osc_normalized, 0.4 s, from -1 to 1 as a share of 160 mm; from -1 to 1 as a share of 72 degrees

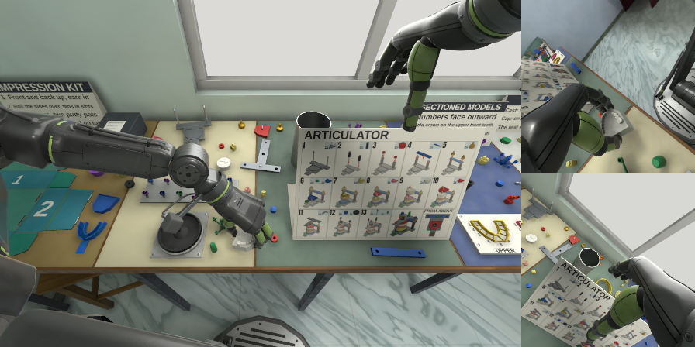R 446 -132 359, -1 0 -100, 96 27 -1, 96, tips 15 -12 123, 21 106 124, 4 106 125, -13 107 122, -28 104 102. L 314 84 59, 1 0 -100, 17 99 0, 42, tips 15 -17 124, 24 -74 126, 6 -74 125, -10 -43 56, -22 -42 51. Base. Camera 98 13 562, 63 11 -77, 17 -98 0

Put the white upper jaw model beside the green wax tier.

[0.000, 0.000, 0.000, 0.000, 0.000, 0.000, -1.00, 0.000, 0.000, 0.000, 0.000, 0.000, 0.000, 0.000, 0.000, 0.000, 0.000, 0.000, 0.000, 0.000, 0.000, 0.000, 0.000, -0.005, -0.101, 0.006, 0.002, -0.007, 0.44, 0.000, 0.000, 0.000, 0.000, 0.000, 0.000, 0.000, 0.000, 0.000, 0.000, 0.000, 0.000, 0.000, 0.000, 0.000, 0.000, 0.000, 0.000]
